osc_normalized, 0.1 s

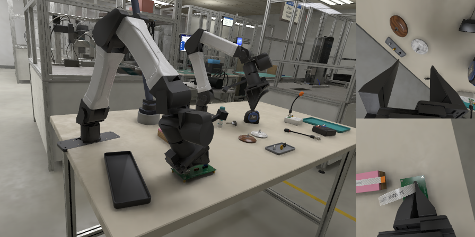R 437 -135 36, 7 55 -83, 99 -17 -3, 0. L 322 322 113, 57 -12 -81, -35 86 -37, 75. Camera 772 -628 330, -65 70 -29, 70 70 10

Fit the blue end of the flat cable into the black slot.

[0.000, 0.000, -0.003, -0.001, 0.001, -0.004, 1.00, 0.000, 0.000, 0.000, 0.000, 0.000, 0.000, -1.00]
